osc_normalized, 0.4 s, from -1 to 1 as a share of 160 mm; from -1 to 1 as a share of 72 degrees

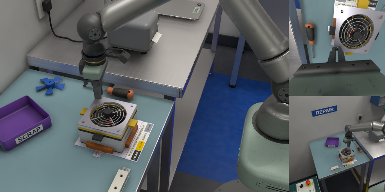R 582 167 903, 0 0 -100, -21 98 0, 7. Base. Camera 191 894 1586, 24 -72 -65, -95 -32 0

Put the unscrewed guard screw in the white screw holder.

[-0.029, 0.052, 0.224, -0.002, 0.005, -0.027, 1.00, 0.000, 0.000, 0.000]
